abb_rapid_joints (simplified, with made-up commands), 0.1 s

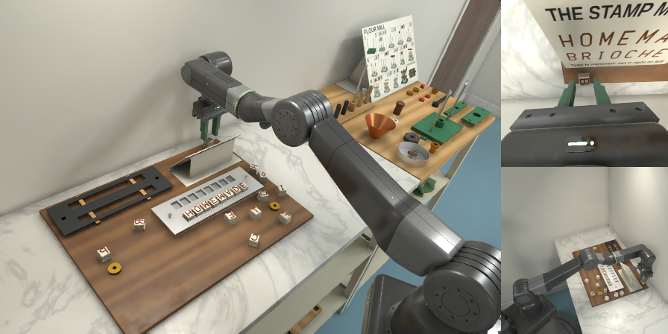R joints 27 83 9 0 89 -3, 728 -409 879, -1 0 -100, 40 92 0, 34. Torso joints 478. Base. Camera 353 530 1588, 18 -76 -63, -93 -34 14
MoveAbsJ [26.7,82.7,8.6,-0.1,89.0,-3.4], v10, fine, tool0;
g_MoveTo 33.8;
Set_torso [477.6];
Set_base [0.0,0.0,0.0];

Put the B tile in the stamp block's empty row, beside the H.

MoveAbsJ [26.8,83.1,8.6,0.4,88.4,-4.0], v20, fine, tool0;
Set_base [-0.1,0.2,0.0];
